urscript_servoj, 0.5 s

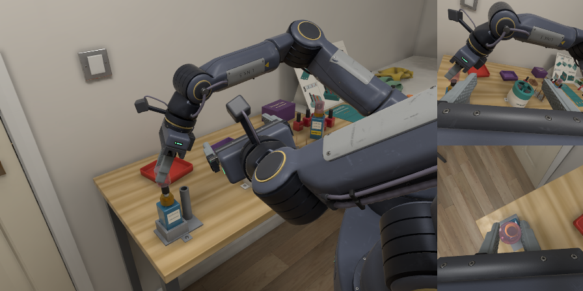R joints -10 57 45 72 119 -59 21, 575 116 187, 34 30 -89, 66 -75 0, 33. L joints 9 -15 -4 139 84 51 68, 368 123 323, 63 -76 -16, -70 -65 30, 110. Torso joints 502. Base. Camera 162 572 564, 43 -77 -47, -89 -45 -7
servoj([-0.1711, 1.0011, 0.7852, 1.2491, 2.0812, -1.0217, 0.3703]) # right
rq_move(178) # right
servoj([0.1654, -0.2591, -0.0618, 2.4326, 1.4646, 0.8927, 1.1825]) # left
rq_move(0) # left
set_torso([0.502])
set_base([0.000, 0.000, 0.0000])

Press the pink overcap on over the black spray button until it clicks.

servoj([-0.1564, 1.0340, 0.7571, 1.2889, 2.0440, -0.9563, 0.4027]) # right
rq_move(204) # right
set_base([0.000, 0.000, 0.0003])
